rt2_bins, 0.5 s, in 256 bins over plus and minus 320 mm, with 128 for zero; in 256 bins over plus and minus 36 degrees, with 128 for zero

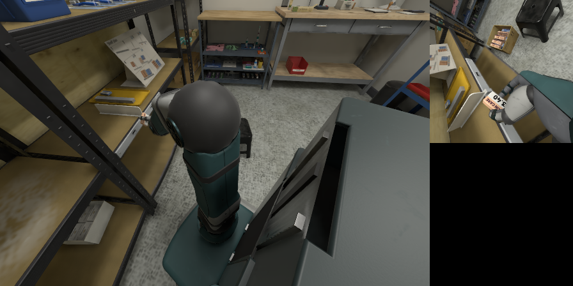R 573 -131 685, 97 19 -12, 3 -64 -77, 18, tips 15 23 124, 15 68 125, 6 45 63. Base. Head -54 49. Camera -14 110 1129, 39 -53 -75, -81 -59 0

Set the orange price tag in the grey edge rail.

0 130 136 110 190 111 96 247 128 128 128 128 128 128 128 128 128 128 128 128 128 128
